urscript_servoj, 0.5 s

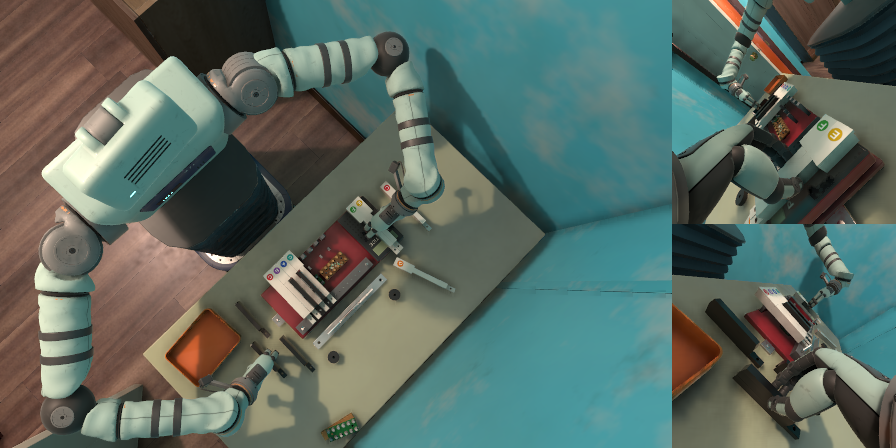R joints 76 66 -75 93 137 -58 -48, 522 -171 33, 0 5 -100, 0 100 5, 6, tips 12 29 104, 20 47 105, 6 47 106. L joints 55 78 -49 100 142 -71 -51, 479 254 58, 0 -11 -99, 0 99 -11, 21, tips 12 -23 104, 19 -56 105, 5 -56 105. Torso joints 163. Base. Camera 499 69 1208, -8 10 -99, 71 71 1
servoj([1.3346, 1.1521, -1.3051, 1.6206, 2.3955, -1.0194, -0.8404]) # right
rq_move(237) # right
set_thumb([0.012, 0.029, 0.104]) # right
set_index([0.020, 0.047, 0.105]) # right
set_middle([0.006, 0.047, 0.106]) # right
servoj([0.9524, 1.3539, -0.8600, 1.7399, 2.4838, -1.2450, -0.8831]) # left
rq_move(189) # left
set_thumb([0.012, -0.023, 0.104]) # left
set_index([0.019, -0.056, 0.105]) # left
set_middle([0.005, -0.056, 0.105]) # left
set_torso([0.163])
set_base([0.000, 0.000, 0.0000])

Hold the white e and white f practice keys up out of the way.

servoj([1.3341, 1.1513, -1.3053, 1.6198, 2.3956, -1.0196, -0.8412]) # right
rq_move(182) # right
set_thumb([0.012, 0.021, 0.105]) # right
set_index([0.020, 0.057, 0.105]) # right
set_middle([0.006, 0.058, 0.106]) # right
rq_move(237) # left
set_thumb([0.014, -0.037, 0.100]) # left
set_index([0.019, -0.050, 0.103]) # left
set_middle([0.005, -0.049, 0.103]) # left
set_base([0.000, 0.000, 0.0003])
